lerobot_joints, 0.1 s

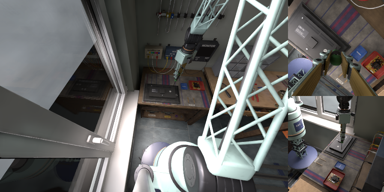R joints 3 38 115 0 27 -36, 717 -31 244, 0 0 -100, 56 -83 0, 31. Torso joints 211. Camera 49 217 882, 54 5 -84, 9 -100 0
{"j1.pos": 2.5, "j2.pos": 37.8, "j3.pos": 115.1, "j4.pos": -0.5, "j5.pos": 27.3, "j6.pos": -36.4, "grip.pos": 17, "t1.pos": 210.8}

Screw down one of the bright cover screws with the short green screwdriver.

{"j1.pos": 2.6, "j2.pos": 38.0, "j3.pos": 115.0, "j4.pos": -0.3, "j5.pos": 27.2, "j6.pos": -15.6, "grip.pos": 0, "t1.pos": 210.7}
